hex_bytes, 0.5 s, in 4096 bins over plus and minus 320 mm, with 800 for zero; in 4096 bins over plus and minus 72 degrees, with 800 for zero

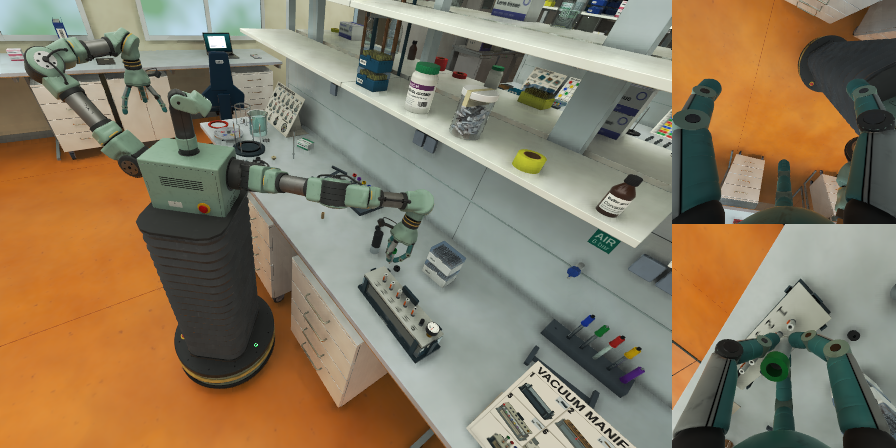R 288 781 764, -21 97 -13, 70 24 68, 13, tips 0 -14 146, 13 7 146, -13 7 146. L -754 536 1301, 0 100 0, 100 0 -8, 142, tips 0 82 147, 71 -41 147, -71 -41 147. Base. Camera 1903, 7 64 76, 99 -11 0

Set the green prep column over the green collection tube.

7ED8248C18047FA818FF3800800800800800800800800800800800800800800800000800800800800800800800800800800800800
